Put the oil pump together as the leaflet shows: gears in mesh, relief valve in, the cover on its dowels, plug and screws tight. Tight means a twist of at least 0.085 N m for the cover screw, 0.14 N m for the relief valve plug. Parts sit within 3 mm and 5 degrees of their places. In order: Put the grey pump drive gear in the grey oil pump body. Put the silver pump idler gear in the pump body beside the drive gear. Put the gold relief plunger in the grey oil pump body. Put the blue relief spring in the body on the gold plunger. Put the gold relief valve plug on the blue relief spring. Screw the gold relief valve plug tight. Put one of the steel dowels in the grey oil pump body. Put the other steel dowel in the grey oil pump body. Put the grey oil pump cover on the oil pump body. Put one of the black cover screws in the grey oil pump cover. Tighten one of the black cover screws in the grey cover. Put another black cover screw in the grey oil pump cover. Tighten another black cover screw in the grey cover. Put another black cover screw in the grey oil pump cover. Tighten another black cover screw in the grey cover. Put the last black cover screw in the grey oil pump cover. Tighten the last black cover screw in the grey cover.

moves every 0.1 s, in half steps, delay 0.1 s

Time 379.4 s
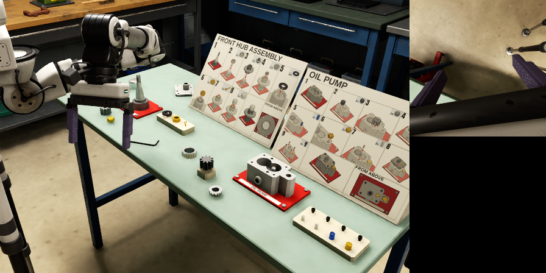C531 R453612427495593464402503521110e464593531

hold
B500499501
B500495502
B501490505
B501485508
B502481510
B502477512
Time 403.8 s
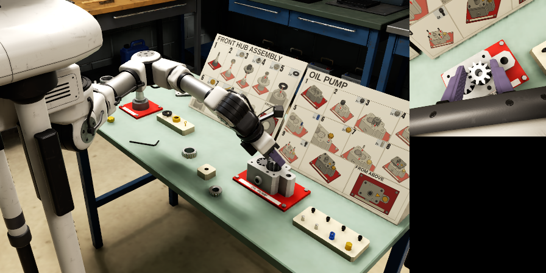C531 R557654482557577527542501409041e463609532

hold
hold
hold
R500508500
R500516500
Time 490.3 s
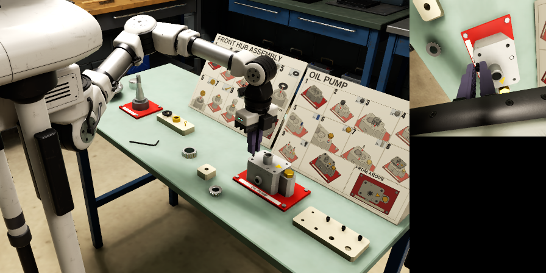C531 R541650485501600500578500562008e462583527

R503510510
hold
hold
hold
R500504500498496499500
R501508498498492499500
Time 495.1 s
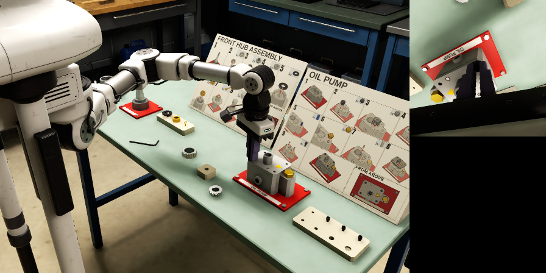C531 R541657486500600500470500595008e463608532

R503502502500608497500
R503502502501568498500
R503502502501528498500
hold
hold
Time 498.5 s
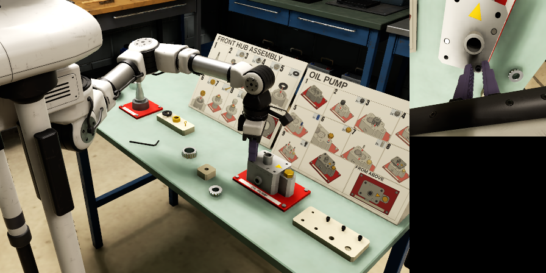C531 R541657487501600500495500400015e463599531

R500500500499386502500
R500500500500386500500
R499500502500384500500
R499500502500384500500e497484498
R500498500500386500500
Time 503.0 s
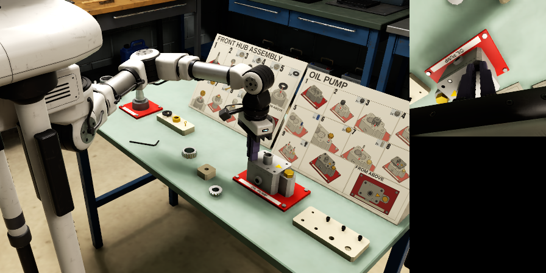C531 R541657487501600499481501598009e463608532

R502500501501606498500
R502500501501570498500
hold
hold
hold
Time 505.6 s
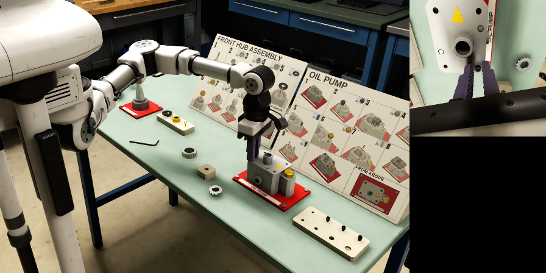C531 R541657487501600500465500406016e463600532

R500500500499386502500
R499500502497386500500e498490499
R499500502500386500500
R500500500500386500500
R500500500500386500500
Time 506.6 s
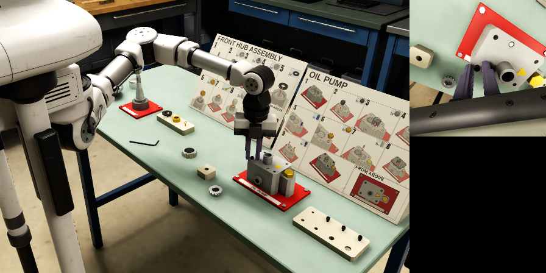C531 R541657487501600499600499503016e462592530

R500498500500386500500
R498500499499410502500
R500500500499454502500
hold
hold
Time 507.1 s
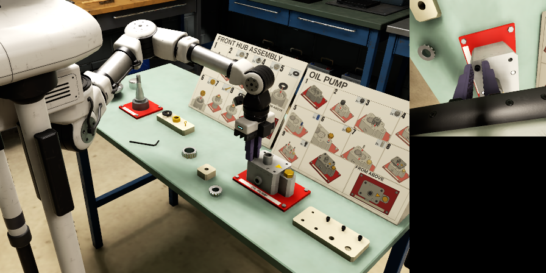C531 R541657487501600499573500568016e462587529

R500500500500500500484
hold
hold
hold
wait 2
R502500501501526498500
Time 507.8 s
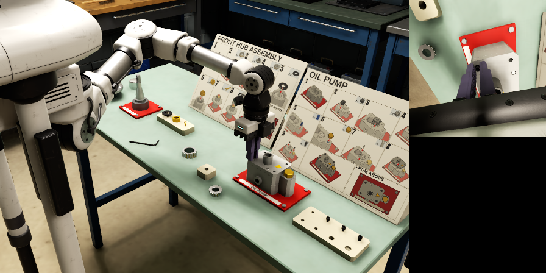C531 R541657487500600499573500568008e462587529

R502500501501570498500e501520506
R502500501501602498500
R502500501501612498500
R502500501501614498500
R502500501500614497500
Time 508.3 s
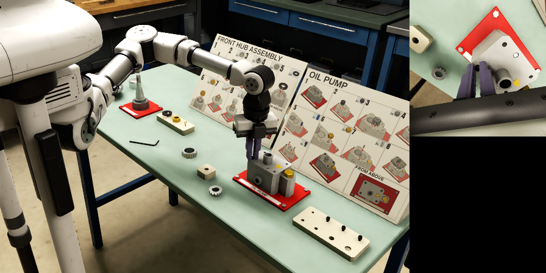C531 R541657487500600500600500502008e462592530

R502500501500614497500
R502500501501614498500
R502500501501614498500e501526506
R502500501501614498500
R502500501500614500500
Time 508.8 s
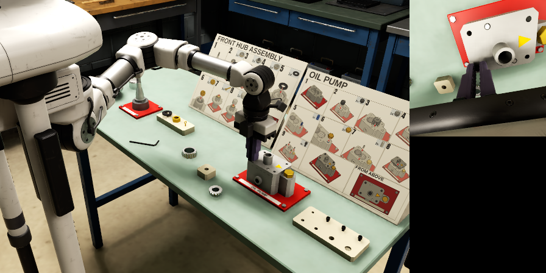C531 R541657487501600500562499421008e462596531

R503500500500614500500
R503500500501614498500
R502500501500616497500
R502500501500616497500
R502500501501614498500
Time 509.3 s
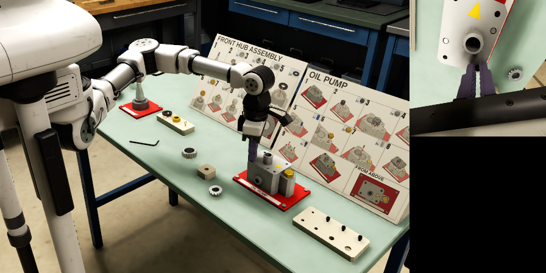C531 R541657487501600499454500411008e463601532

R503500500501614498500
R503500500501614498500e506518499
R502500501501614498500
R502500501501614498500
R502500501501614498500
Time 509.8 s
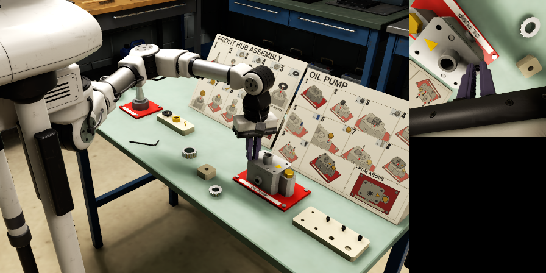C531 R541657486501600500400501493008e463605532

R502500501501614498500
R502500501501614498500
R502500501501614498500
R502500501501616498500e503516500
R502500501501616498500
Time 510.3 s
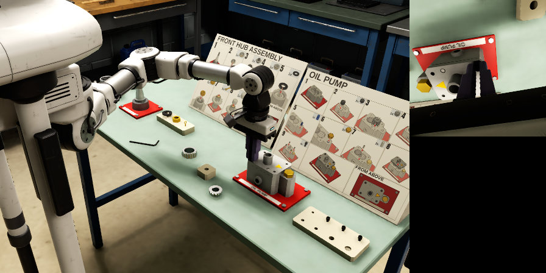C531 R541657486501600500443501582008e463608532

R502500501501614498500
R502500501501614498500
R502500501501590498500
R502500501500546500500
hold
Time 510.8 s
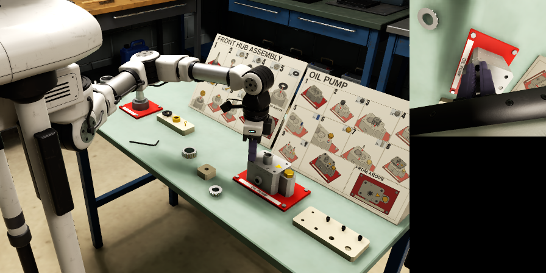C531 R541657487501600499526500597008e463609532

hold
hold
R502500501501500498510
R502500501501500498507
hold
R502500501500498500500
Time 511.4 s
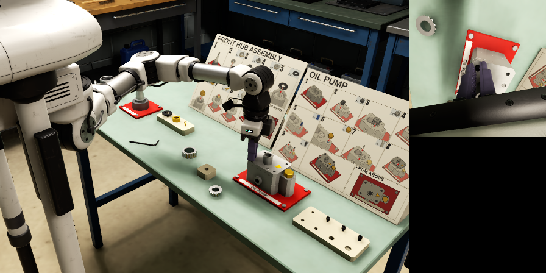C531 R541657487501600500532500595012e463609532

R501500498500474500500
R501500498500430500500
R500500500500398500500
R498500499499388502500e500498500
R498500499499386502500
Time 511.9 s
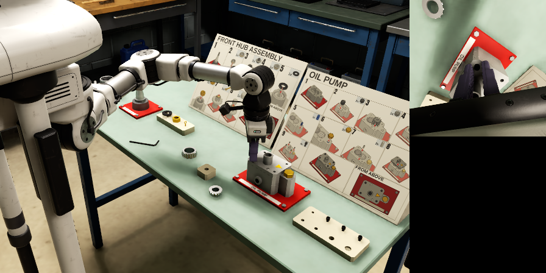C531 R541657487501600500480500598015e463608532

R500500500500386500500
R500500500500386500500
R500500500499386502500
R501500498497384500500
R501500498500384500500
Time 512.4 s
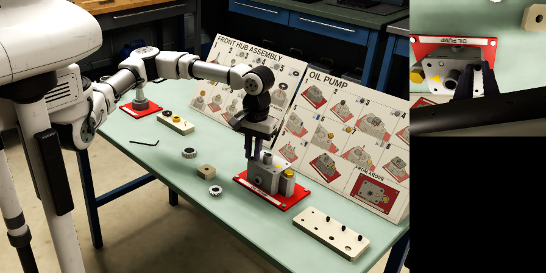C531 R541657487500600500406500533015e463605532

R500500500500386500500e501494498
R500500500500386500500
R500500500500386500500
R500500500500386500500
R500500500498386499500
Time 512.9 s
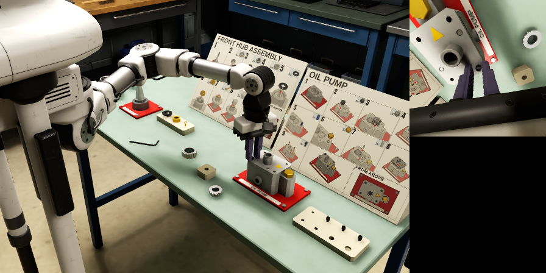C531 R541657487501600500423501436015e463602532

R502500501498386499500
R500500500499386502500
R500500500499386502500e501492498
R500500500500386500500
R499500502500386500500
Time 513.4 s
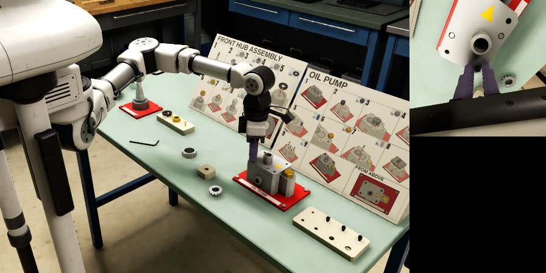C531 R541657487501600500515499401015e463599531

R499500502500384500500
R500500500499384502500
R500500500499386502500
R500500500500386500500
R500500500500386500500
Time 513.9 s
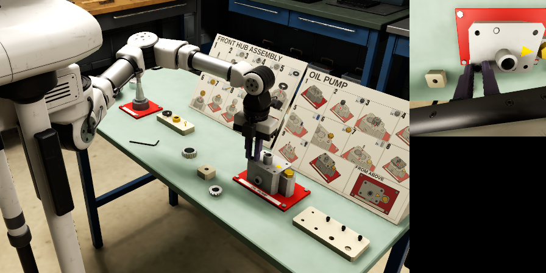C531 R541657487501600499593499462015e462594531

R500500500500386500500e498482496
R499500502499386502500
R500500500499386502500
R500500500500410500500
R498500499500454500500
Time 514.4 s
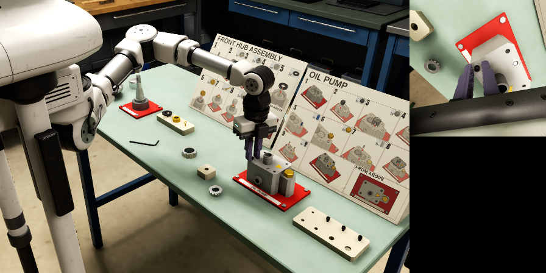C531 R541657487501600499586500552015e462589530

hold
hold
R500500500500500500485
hold
hold
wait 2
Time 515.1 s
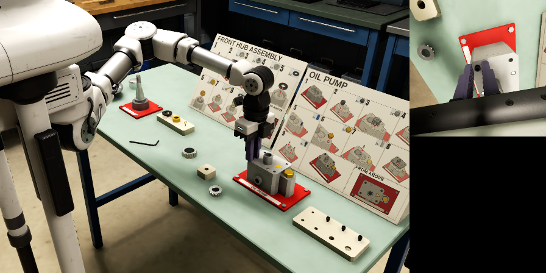C531 R541657487501600499573500568010e462588529

hold
R502500501500524500500
R502500501500568500500
R502500501501602498500
R502500501501614498500e502528507
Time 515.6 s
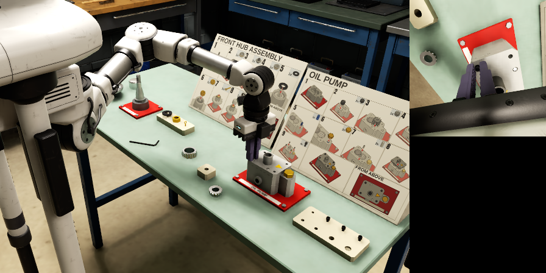C531 R541657487501600499591500542009e462590530

R502500501501614498500
R502500501501614498500
R502500501501614498500
R503500502500614497500
R503500502498614499500
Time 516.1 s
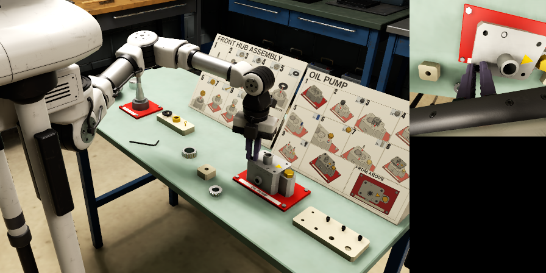C531 R541657487500600500588499453009e462595531

R504500501501614498500
R504500501501614498500e503522502
R504500501501616498500
R504500501500616497500
R504500501500614497500
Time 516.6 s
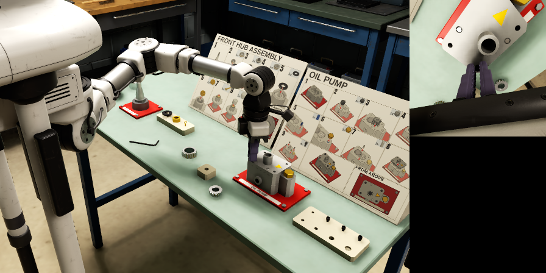C531 R541657487500600500494500400009e463601532

R503500500500614497500
R503500500501614498500
R503500500501614498500
R503500500500614497500
R503500500500614497500
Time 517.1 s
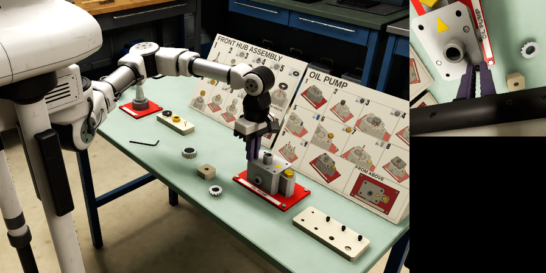C531 R541657487500600500417500445009e463603532

R503500500501614498500e502518501
R503500500501614498500
R503500500501616498500
R503500500500616500500
R502500501500614500500
